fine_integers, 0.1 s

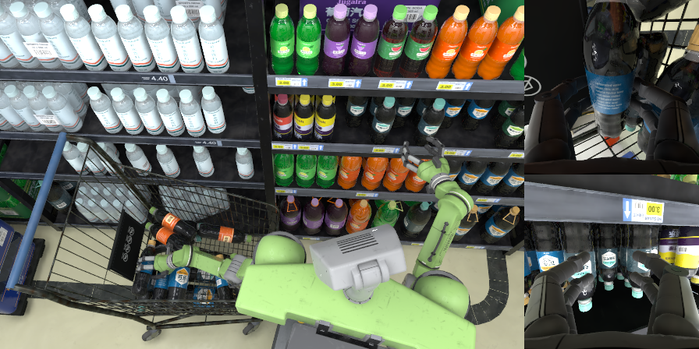R 607 -123 1147, 85 47 -26, -48 88 1, 60, tips 19 -38 147, 18 38 146, -18 37 147, -18 -37 146. L 98 786 605, -27 78 -56, 6 -57 -82, 59, tips 18 36 147, 18 -40 147, -18 -39 147, -18 37 147. Base. Camera -251 86 2432, 43 17 -88, 27 -96 -5
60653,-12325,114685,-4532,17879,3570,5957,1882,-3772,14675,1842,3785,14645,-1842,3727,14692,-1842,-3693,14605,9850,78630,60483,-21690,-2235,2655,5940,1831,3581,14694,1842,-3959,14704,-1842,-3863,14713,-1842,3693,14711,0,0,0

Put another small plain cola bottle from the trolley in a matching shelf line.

60648,-12231,114703,-4542,17880,3558,5932,1881,-3801,14630,1842,3813,14681,-1842,3716,14699,-1842,-3724,14608,9726,78802,60575,-21559,-2275,2707,4229,1831,770,13735,1842,329,13148,-1842,326,13157,-1842,-554,13052,2,3,-1
